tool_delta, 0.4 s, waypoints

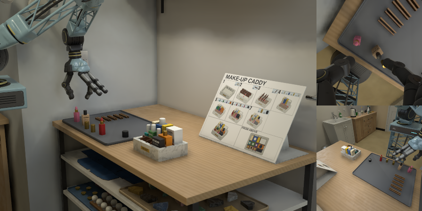R -381 398 1965, 6 100 -3, 94 -7 -32, 60, tips 0 -43 176, 30 124 157, 0 40 178, -30 124 157. Camera 544, 0 22 97, 100 1 0

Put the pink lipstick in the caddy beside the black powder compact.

R522464530499500496501t500500500i500500500m500500500r500500500
